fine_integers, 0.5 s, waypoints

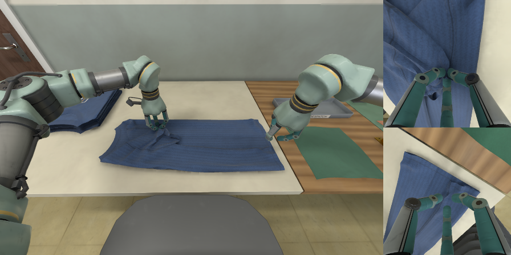R 453 -292 900, 18 0 -98, -98 0 -18, 22, tips 0 -19 147, 16 10 146, -16 9 147. L 558 144 843, 0 0 -100, 91 42 0, 3, tips 0 7 148, 8 -6 148, -10 -6 148. Base. Head 0 45. Camera 107 -1 1285, 71 0 -71, 0 -100 0
45252,-29177,90042,-21261,21300,-1904,2155,0,-1906,14654,1627,960,14642,-1595,911,14659,55758,14365,84327,-16950,-26425,-67,302,0,734,14754,789,-588,14783,-970,-591,14795,0,0,0,-3,7837

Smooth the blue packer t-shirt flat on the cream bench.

45254,-29111,90015,-21261,21302,-1904,2124,0,-1866,14658,1616,962,14646,-1614,934,14670,55498,15067,86256,-16947,-26421,-70,3570,0,-2065,12884,-2531,1431,11908,2394,1423,11918,-34,44,2,-33,7843
